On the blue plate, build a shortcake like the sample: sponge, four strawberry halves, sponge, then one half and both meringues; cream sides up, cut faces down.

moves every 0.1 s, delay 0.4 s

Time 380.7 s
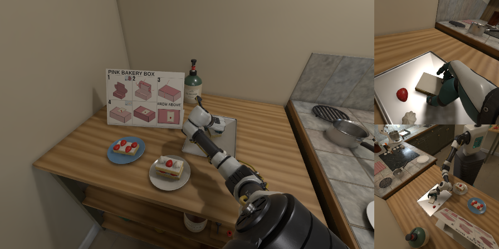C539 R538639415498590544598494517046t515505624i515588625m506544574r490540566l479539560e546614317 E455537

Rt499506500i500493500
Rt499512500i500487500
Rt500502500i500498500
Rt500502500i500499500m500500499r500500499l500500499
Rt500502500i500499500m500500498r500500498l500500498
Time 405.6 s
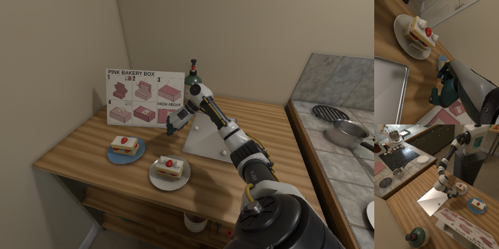C539 R486627392468591526431496427017t517525606i517570608m506543574r490540566l478539559e550597329 E455537

B462495449
B457495442
B457495443
B463495451
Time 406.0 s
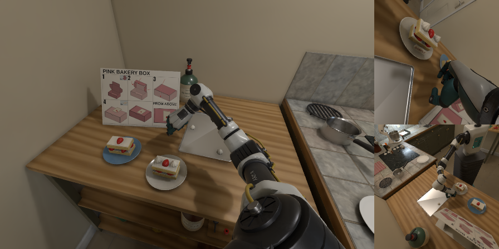C540 R487627391468591525431496427017t517525606i517570608m506543574r490540566l478539559e549597329 E455537

B476497467
B490499485
hold
hold
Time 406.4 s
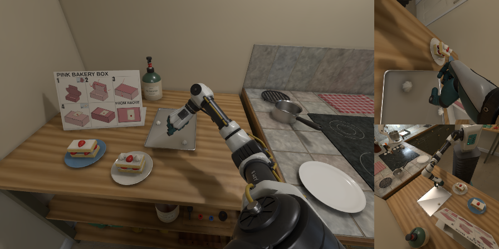C539 R486626392467591526431496427017t517525606i517570608m506543574r490540566l478539559e545597332 E455537

hold
hold
hold
hold
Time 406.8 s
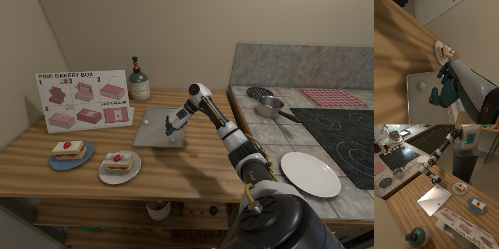C539 R485627392468591526431496427017t517525606i517570608m506543574r490540566l478539559e548598330 E455537

hold
hold
R500498499
hold
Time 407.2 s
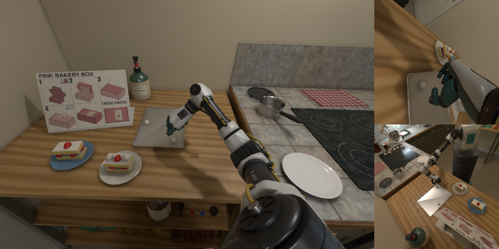C539 R486627392468591526431496427017t517525606i517570608m506543574r490540566l478539559e549597329 E455537

R501498498
hold
hold
R496510501t499495500i499505500
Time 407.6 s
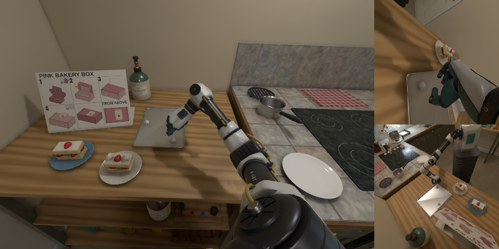C539 R486627392468591526431496428017t517525606i517570608m506543574r490540566l478539559e550597329 E455537

R493522502
R492529502
R495528501
R497523500
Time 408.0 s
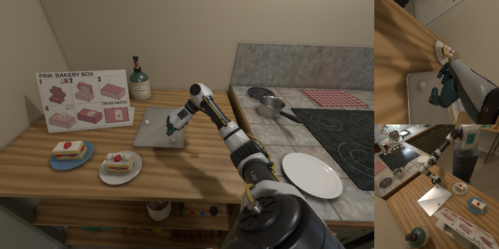C539 R486627392468591526431497428017t517524606i517570608m506543574r490540566l478539559e550597329 E455537

R499517499
R500512499
R500510498
R500505498
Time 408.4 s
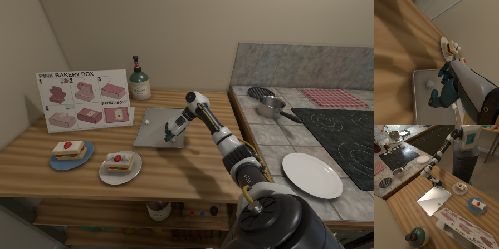C539 R484639393468591526431496427024t516520606i516575608m506543574r490540566l478539559e544601328 E455537

hold
hold
hold
hold
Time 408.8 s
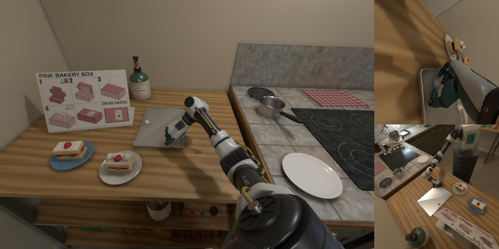C539 R484644393468591526431496427024t516520606i516575608m506543574r490540566l478539559e542603327 E455537

hold
R501497499
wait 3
Rt501511500i501488500
hold
Ri501489500
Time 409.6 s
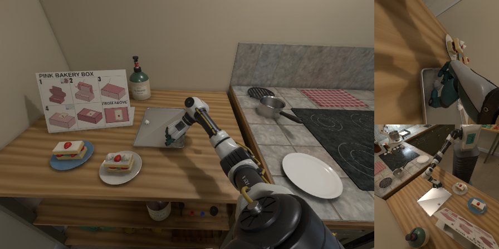C539 R484644393468591526431496427024t516520606i516575608m506543574r490540566l478539559e542603327 E455537

Rt501505500
Rt500501500i500499499
Rt500494500i501497499m500500498r500500499l501500499
Rt500498500i500499500m500501500r500500501l501500500
Ri500499500m500501500r499500500
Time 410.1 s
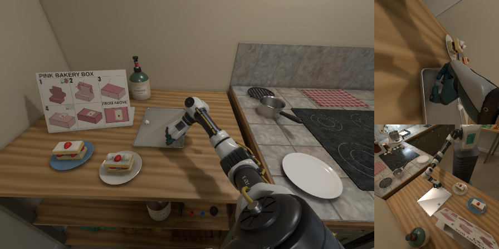C539 R484644393468591526431496428009t517530606i518563608m506543574r490540566l478539559e542603327 E455537

Rt500502499m500500499r500500499l500500499
Rt500501500i500499500m500500501r500501500l500500501
Rt500501499i500498499m500500499r500500499l500500499
Rt500503500i500501500m500500501r500500501l500500501
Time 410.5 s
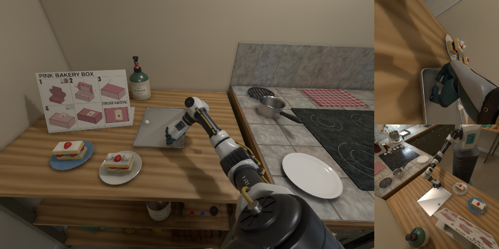C539 R484644393468591526431496427009t517528606i518560608m506543573r490540565l479539559e542603327 E455537

Rt500501500i500499500m500500499r500500499l500500499
Rt500502500i500501500m500500501r500500501l500500501
Rt500501500i500499500m500500499r500500499l501500500
Rt500495500i499507500m500500501r500500501l500500501
Rt499487501i498514500
hold
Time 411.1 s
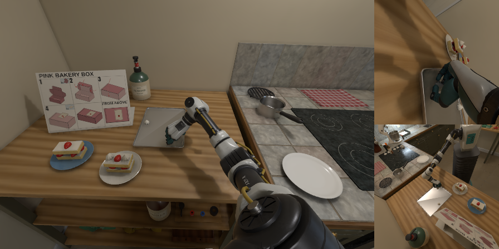C539 R484644393468591526431496427005t517532606i518560608m506544573r490540565l479539559e542603327 E455537

hold
Rt500497500
hold
hold
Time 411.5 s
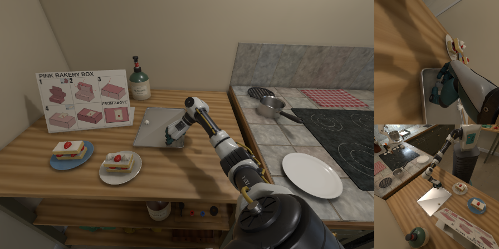C539 R484644393468591526431496427018t517524607i517570608m506544574r490540566l478539560e542603327 E455537

hold
R497498500500501500500
R494498502
R493498503
R494499503501500499500
R496498501
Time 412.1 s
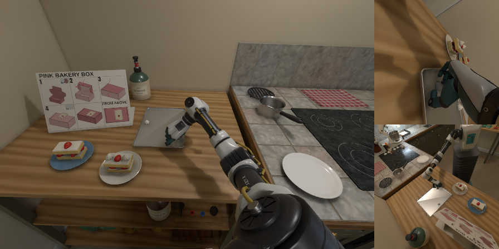C539 R484644393468591526431496428025t517519607i516574608m506544574r490540566l478539560e542603327 E455537

hold
hold
Rt500506500i501494500
R500498499t501512499i502488500
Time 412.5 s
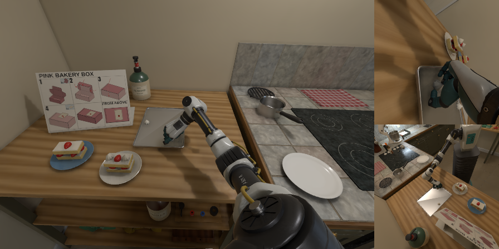C539 R481645395469591526431497428025t517519607i516574608m506544574r490540566l478539560e539603328 E455537

Ri502488500
Rt500508500i500495500
Rt500504500i500497500
Rt499493500m500500499r500500499l501500499
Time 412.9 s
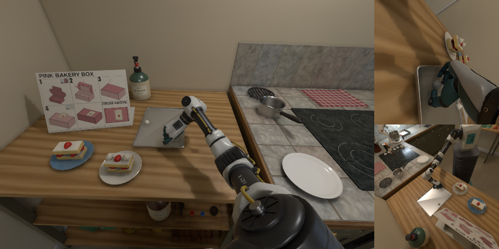C539 R481644395469591527431497428020t517522607i517571608m506544574r490540566l478539560e538603328 E455537

Rt500497500m499500500r499500500l501500500
Rt500501500r499500500
Rt501503500m500500501r500500501
Rt500504500
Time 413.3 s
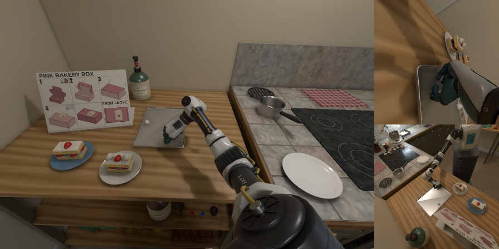C539 R481644395469591527431497428006t517532607i518562608m506544574r490540566l478539560e538603328 E455537

Rt500500499i500498499m500500499r500500499l500500499
Rt500502500i500499500m500501500r500500499l500500499
Rt500501499i500498499m500500499
Rm500500499r500500498l500500499
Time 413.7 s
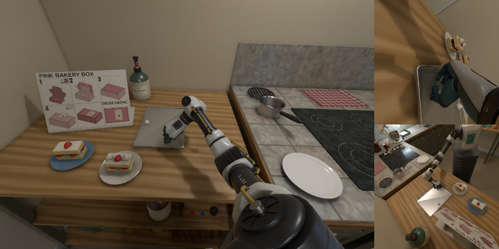C539 R481644395469591527431497428006t517532607i518561608m506543574r490540566l479539560e538603328 E455537

Rt500501500i500501500m500500501r500500501l500500501
Ri500501501r500500501
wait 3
Rt499488500i498512499
Rt499486500i498514499
Rt499489501
Rt500495500
Rt500498500
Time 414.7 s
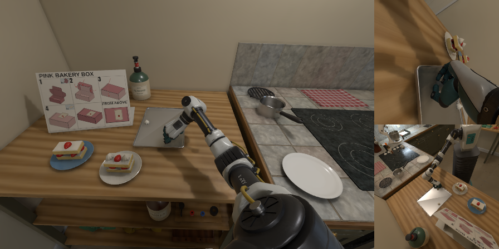C539 R481644395469591527431497428004t517534606i518561608m506544574r490540566l478539560e538603328 E455537

hold
hold
hold
R496498501
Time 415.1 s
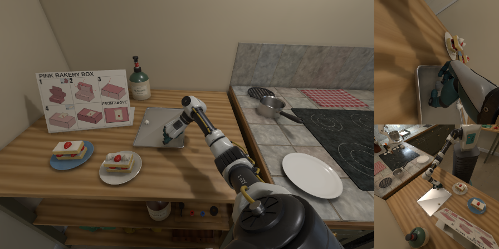C539 R481644395469591527431497428025t517520607i516575607m506544574r490540566l478539560e538603328 E455537

R493498504
R491498504
R493499502
R496498501
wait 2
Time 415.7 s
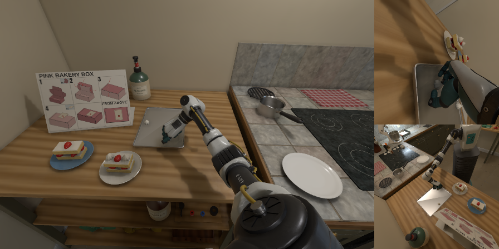C539 R479644397469591527431497428025t516519607i516575607m506544574r490540566l478539560e535603329 E455537

R500499498
hold
hold
hold
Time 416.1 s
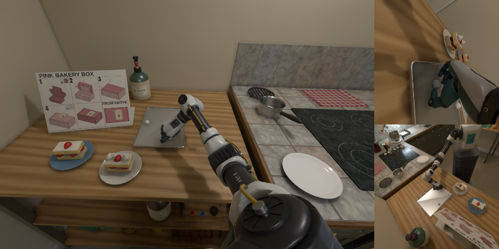C539 R478644398469591527431497428025t516519607i516575607m506544574r490540566l478539560e532602330 E455537

hold
R500497499t501511500i501489501
R499497499
Ri502488500
Rt499496499i500500499m500500499l501500499
Ri500503499m500500498r500500498l501500498
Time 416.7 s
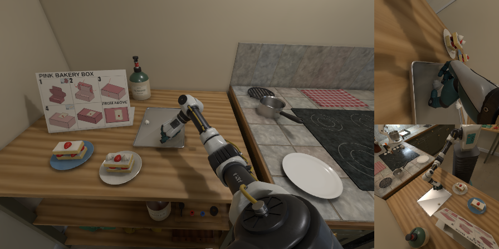C539 R478645398469591527431497428025t516520607i516574607m506544574r490540566l478539560e532602329 E455537

Rt500498499i500501499m500500497
Rt500502499i500498499r500501498l500500498
Ri500497500m500500498r500501498
Rt500501500i500498500
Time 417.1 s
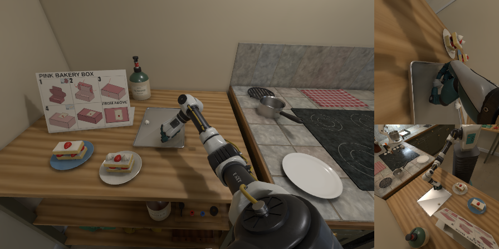C539 R478644398469591527431497428015t517525607i518565608m506544574r490540566l479539559e532602330 E455537

Rt500501500
Ri500498499
R500497498
R500495498t500501500l500501499
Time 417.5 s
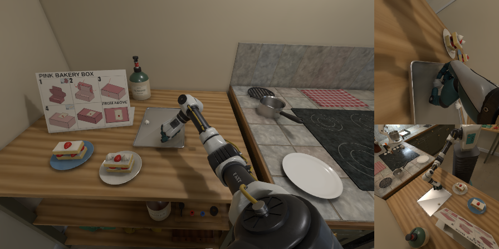C539 R478645398469591527431497428015t517525606i518565607m506544571r490541563l479539557e532602330 E455537

R500495499i500498500
R500496499
R500497498
hold
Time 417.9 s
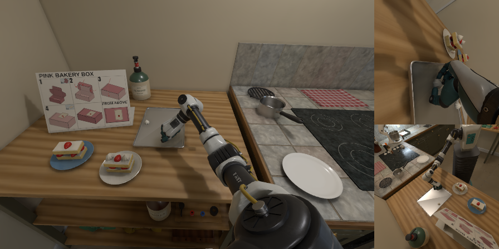C539 R478644398469591527431497428014t517525606i518564607m506544570r490541563l479539557e532602330 E455537

hold
hold
R500492499
R500486499
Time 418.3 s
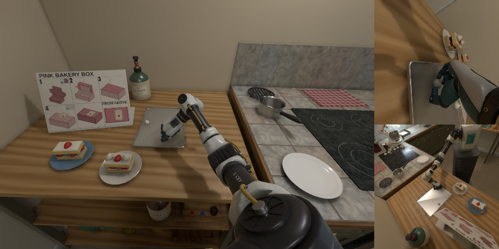C539 R478644398469591527431497428014t517526607i518564608m506544570r490541563l478540556e532602330 E455537

R499479498
R497476497
R489471495500499500500
R479469492500497499500
R465471488501495499500
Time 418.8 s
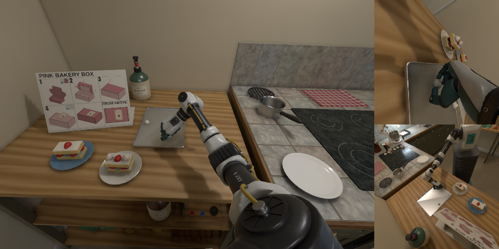C539 R478640398469591527431497428014t517526607i518564608m506544570r490541563l478540556e533601330 E455537

R456477484501494499500
R450480482501494499500
R450481481501494499500
R450481481501493500500
